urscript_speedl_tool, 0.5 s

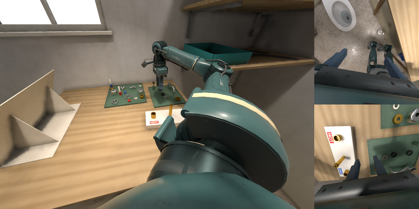R 15 307 585, 1 100 -1, -32 1 95, 40. L -380 142 -194, 0 100 0, 49 0 87, 110. Base. Head -61 38. Camera 1305, 0 61 79, 100 0 0

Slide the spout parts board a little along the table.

speedl(in_tool([0.000, 0.000, 0.000, 0.00, 0.00, 0.00]), a=5) # right
rq_move(163) # right
speedl(in_tool([0.000, 0.000, 0.000, 0.00, 0.00, 0.00]), a=5) # left
rq_move(0) # left
set_base([-0.001, -0.002, -0.249])
set_head([0.00, 0.00])
